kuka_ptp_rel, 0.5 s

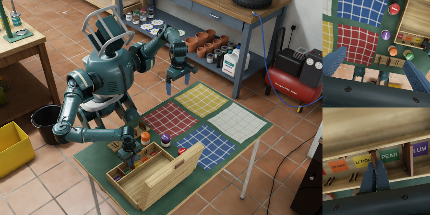R joints 83 48 -85 96 -94 91 -133, 486 -237 52, 0 1 -100, 1 -100 -1, 4. L joints 140 3 -128 51 -33 101 -144, 499 68 381, 0 0 -100, 0 -100 0, 110. Torso joints 267. Base. Camera 1367 -840 1333, -56 51 -65, 68 73 0

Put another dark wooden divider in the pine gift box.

R: PTP_REL {A1 -0.80, A2 -0.06, A3 -0.31, A4 -0.12, A5 -0.63, A6 -0.85, A7 -0.04}
R: GRIP(0.0)
L: PTP_REL {A1 -0.02, A2 -0.03, A3 0.00, A4 -0.06, A5 0.00, A6 0.03, A7 -0.01}
